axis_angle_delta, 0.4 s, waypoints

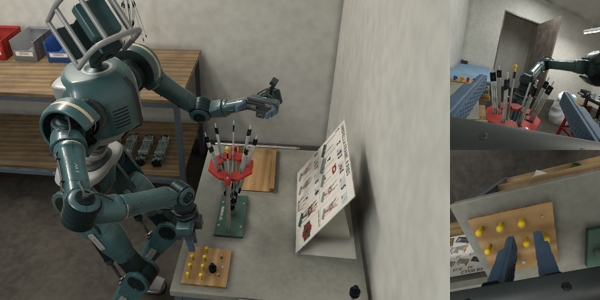R 414 -237 80, 10 2 -99, -18 98 1, 24. L 501 160 344, -14 -96 23, -99 15 1, 100. Base. Camera 828 -1162 1149, -25 78 -58, 95 30 -2

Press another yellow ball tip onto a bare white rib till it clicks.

right position: -0.3 -0.5 -1.8; rotation: 0.01 -1.00 0.04 0.2; gripper: 2.5
left position: 0.1 0.1 0.0; rotation: 0.74 0.51 0.44 0.2
base: 0.0 0.0 0.0
